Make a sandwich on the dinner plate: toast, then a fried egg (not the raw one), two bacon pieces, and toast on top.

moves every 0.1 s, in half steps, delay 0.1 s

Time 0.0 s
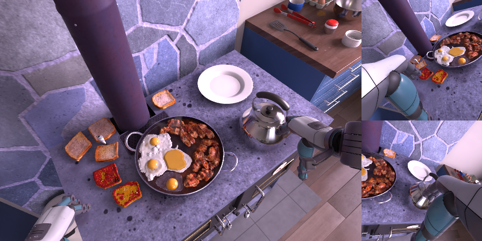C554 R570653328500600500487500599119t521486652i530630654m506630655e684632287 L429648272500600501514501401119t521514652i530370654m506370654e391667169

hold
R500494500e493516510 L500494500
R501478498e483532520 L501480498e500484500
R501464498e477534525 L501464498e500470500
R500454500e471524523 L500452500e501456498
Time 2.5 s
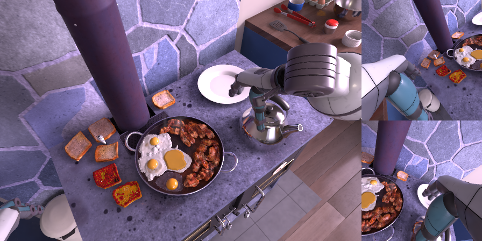C554 R536633356500600500461500592119t521486652i530630654m506630655e642643347 L414628265500600501540501408119t521514652i530370654m506370654e404646155

B546475559
B538479549
B528485536
B517491522
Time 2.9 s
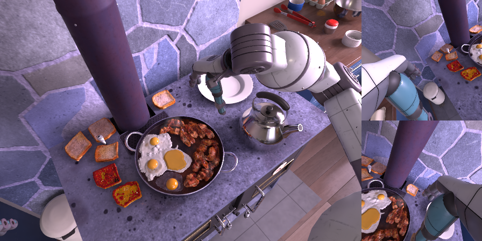C554 R510634370500600500446501584119t521486652i530630654m506630655e615643380 L405628259500600500555500416119t521514652i530370654m506370654e415646148

hold
hold
hold
R502498499
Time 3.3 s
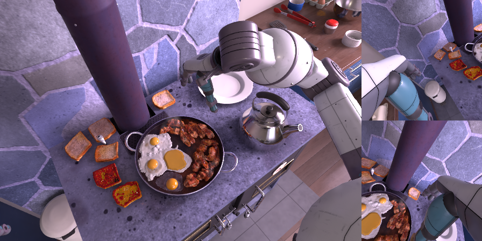C554 R506633370500600500444500583119t521486652i530630654m506630655e608643386 L404628257500600500557501418119t521514652i530370654m506370654e417646147

hold
hold
hold
hold
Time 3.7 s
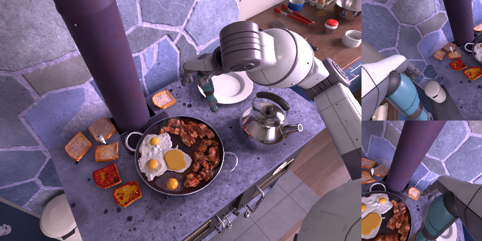C554 R506633370500600500444500583119t521486652i530630654m506630655e608643386 L404628257500600500557500418119t521514652i530370654m506370654e417646147

hold
Re512486501
Re527462500
Re538450499
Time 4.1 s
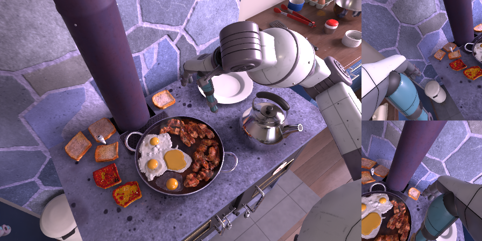C554 R506633370500600500444500583119t521486652i530630654m506630655e609642386 L404628257500600500557501418119t521514652i530370654m506370654e417646147

Re538444496
Re538444494
R500500500e535448493
Re534448492 Le500498500
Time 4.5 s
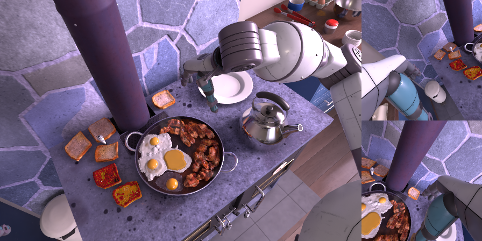C554 R506633370501600500444500583119t521486652i530630654m506630655e617630385 L404628257500600500557501418119t521514652i530370654m506370654e417646147

Re533448490
Re530450489
Re531446486
Re528448485
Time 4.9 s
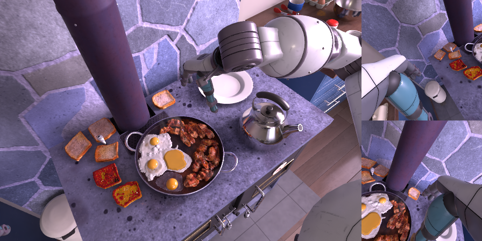C554 R506633370501600500444500583119t521486652i530630654m506630655e623619383 L404628257500600500557501418119t521514652i530370654m506370654e417646147

Re520458487
hold
hold
R500500500
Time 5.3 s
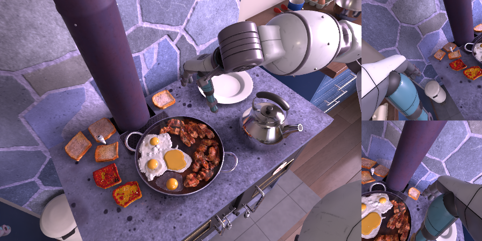C554 R506633370500600500444500583119t521486652i530630654m506630655e627610381 L404628257500600500557501418119t521514652i530370654m506370654e417646147

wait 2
E499500
E485502
E457507
E423512
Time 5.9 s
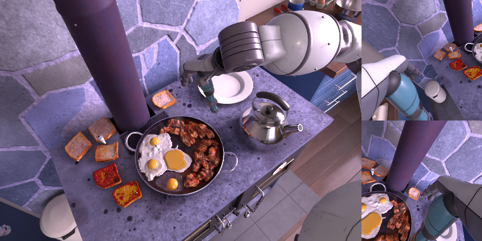C554 R506633370500600500444500583119t521486652i530630654m506630655e627611381 L404628257500600500557501418119t521514652i530370654m506370654e417646147

E393517
E376520
E374520
E389518
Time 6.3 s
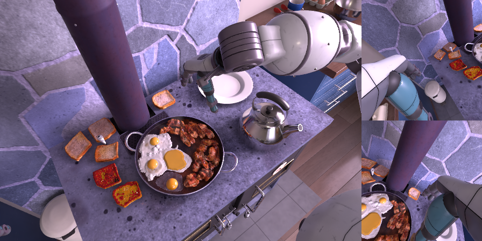C554 R506633370500600500444500583119t521486652i530630654m506630655e627611381 L404628257500600500557501418119t521514652i530370654m506370654e417646147

E419513
E454507
hold
hold
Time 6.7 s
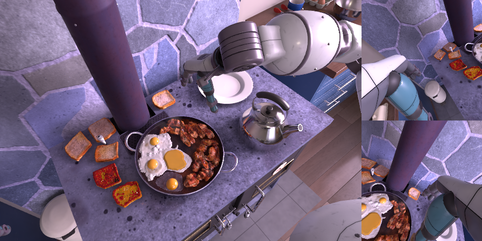C554 R506633370500600500444500583119t521486652i530630654m506630655e627611381 L404628257500600500557501418119t521514652i530370654m506370654e417646147

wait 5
Ri501500500
Ri502500500m501500500
Ri503500500m503500500
hold
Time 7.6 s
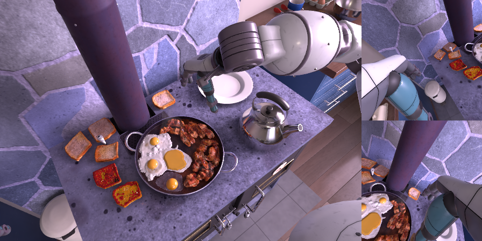C554 R506633370500600500444500583119t521486652i531629654m506630655e627611381 L404628257500600500557501418119t521514652i530370654m506370654e417646147

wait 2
Ri501500500
hold
R495504497500498500500t500502501i501495501m500497500
R479512486500492500500t500506501i500491501m500494500e485500502
R462522473498484499500t500509501i500489501m500491500e472498503
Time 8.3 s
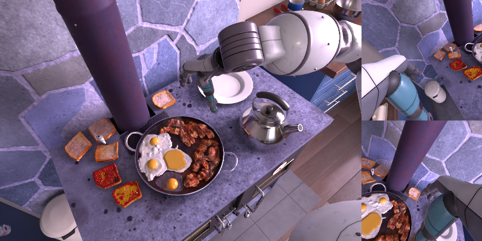C554 R505633370500600500444500583119t521487652i534628654m509630654e627611381 L404628257500600500557501418119t521514652i530370654m506370654e417646147

R442530462499476498500t500511501i500489500m500489500
R430538452499470498500t500511501i500490500m500489500
R423544448498466499500i500490500m500489500
R421544447498466499500i500489500m500489500e436520507
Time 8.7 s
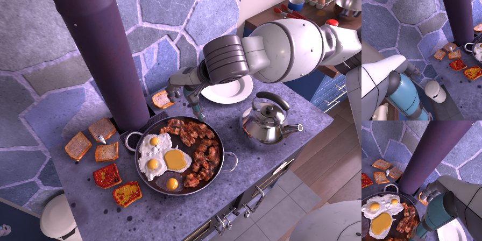C554 R494640362502600500431502572097t521498654i534614655m509617654e617612382 L404628257499600500557501418119t521514652i530370654m506370654e417645147

R421542447498466499500t500501498i500489500m500489500e432518504
R420542449498464501500t500505499i500489500m500489500e432528504
R421542454498464501500t500508500i500490500m500489500e435532503
R422542460498464501500t500510500i500489500m500489500e436528499
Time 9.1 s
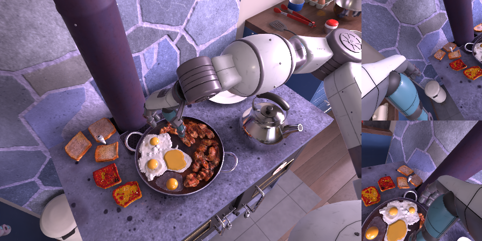C554 R477649350504600499414503551078t522504654i534600655m509604654e602617383 L404628257500600500557501418119t521514652i530370654m506370654e417645147

R423544465498464499500t500511500i500489500m501489500
R422540468498466499500t500510500i500493500m501489500
R419542472498468501500t500510500i500494500m500490500
R411544476499470502500t500510500i500496500m500495500
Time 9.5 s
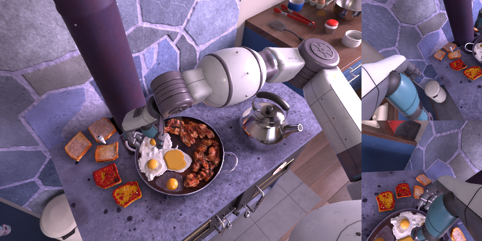C554 R460658342506600499404506527053t522516654i534588655m509590655e586623383 L404628257500600500557500418119t521514652i530370654m506370654e417645147

R407548485500470500500t500511500m500496500e420534482
R405548493500468500500t500507500m500499500e423532479
R404544501500466500500t500506499i500496499m500495499e424536475
R405542505500466500500t500501500i500499500m500499500e423538471
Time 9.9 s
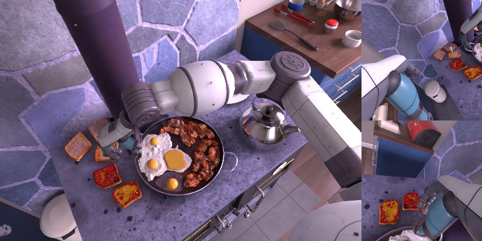C554 R440669338507600500400507503036t522528654i534584655m509584655e569630379 L404628257500600500557500418119t521514652i530370654m506370654e417645147

R409544508500466500500t500504500e418538465
R411542509500466500500t500508498i499497499m500498499e420536460
R411538509499470502500t500503500i500501500m500501500e417532453
R412540509499472502500e419530447
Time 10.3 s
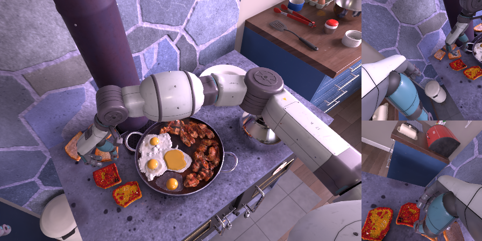C554 R420677340508600502403509477030t522532653i533582655m509582654e550638371 L404628257499600500557500418119t521514652i530370654m506370654e417645147

R417538509502474501500e414520442
R429534508502478501500e426512445
R449522505502484501500e446494456
R470510504502490501500e470486471
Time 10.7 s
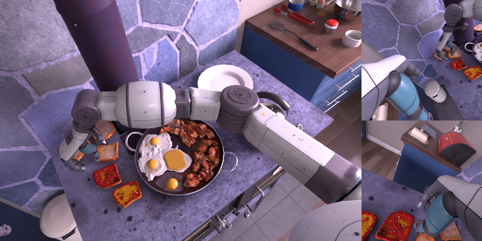C554 R403686341509600503409509459030t522533653i534583655m509583654e532643358 L404628257500600500557500418119t521514652i530370654m506370654e417645147

R489504503e489490489
R498502501501500502500
hold
hold
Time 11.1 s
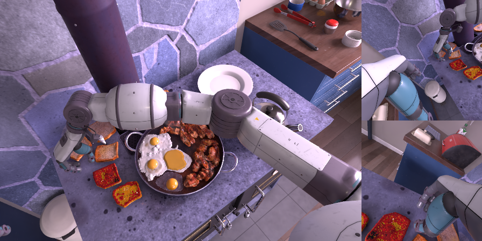C554 R399687341508600504411509455030t522533653i534583655m509583654e528640354 L404628257500600500557501418119t521514652i530370654m506370654e417646147

hold
hold
R506510493
R514526487
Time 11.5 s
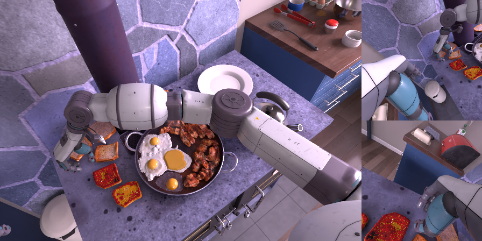C554 R399687341508600504411509455030t522533653i534583655m509583654e528640354 L404628257500600500557501418119t521514652i530370654m506370654e417646147

R520542480
R520550479
R517548482
R512542485
